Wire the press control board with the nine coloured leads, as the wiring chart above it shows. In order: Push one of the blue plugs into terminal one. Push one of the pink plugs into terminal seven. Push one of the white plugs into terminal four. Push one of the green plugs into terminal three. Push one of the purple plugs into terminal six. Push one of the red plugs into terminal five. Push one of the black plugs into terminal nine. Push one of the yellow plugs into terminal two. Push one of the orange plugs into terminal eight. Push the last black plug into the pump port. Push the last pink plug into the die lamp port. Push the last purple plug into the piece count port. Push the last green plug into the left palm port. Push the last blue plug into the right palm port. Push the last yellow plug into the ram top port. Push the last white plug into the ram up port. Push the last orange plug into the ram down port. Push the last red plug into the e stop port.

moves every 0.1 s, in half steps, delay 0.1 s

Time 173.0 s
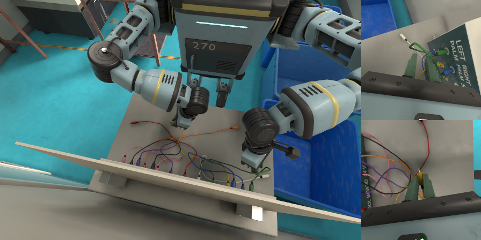C564 R489664327456590504508500600012e442592346 L562645273525590463430490429020e618572317

L471500519
L473504518
L482500510
hold
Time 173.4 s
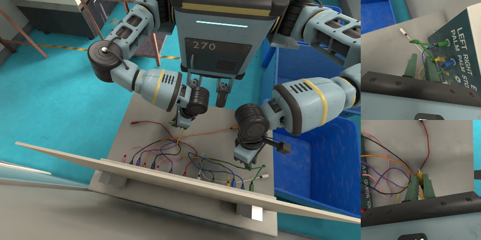C564 R489665327456590504508500600012e442592346 L557645276525590463430490429020e614571316

hold
hold
L504500507507506503500
L507498515513512505500
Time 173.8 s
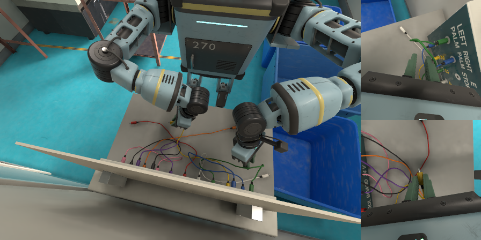C564 R490664327456590504508500600012e442592346 L556645277525590463430490429020e613571316

L509496521518518506500
L511496524522522507500
L512496528526524508500
L512498528526524508500
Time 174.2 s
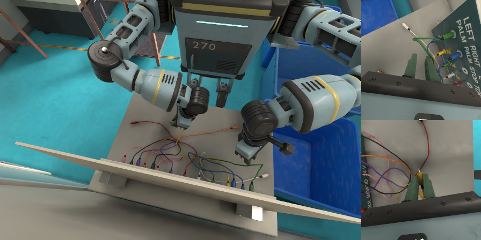C564 R490664327456590504508500600012e442592346 L558645281517595472422496438020e620572317

L510494526522526507500
L512490526520528508500
L512488526521528510500
L513490524518528508500
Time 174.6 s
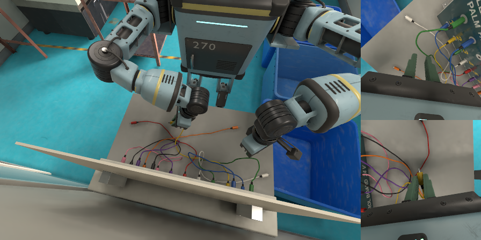C564 R489664327456590504508500600012e442592346 L560643287507599487411500454020e628573319

L511488514509528504500
L507486505498528500500
L502484500489528498500e510486508
L501482494483528498500e508482508
